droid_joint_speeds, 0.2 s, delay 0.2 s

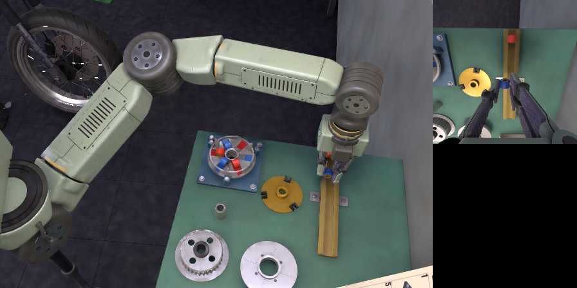R joints -44 114 93 75 67 93 -100, 813 49 945, 1 0 -100, 94 -35 1, 19. Torso joints 595. Base. Camera 509 -368 1694, 9 57 -82, 99 -17 -1

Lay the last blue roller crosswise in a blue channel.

[-0.70, 0.00, -0.29, 0.73, -0.06, -0.01, -0.10, 0.88, -0.003, 0.000, 0.000, 0.00]
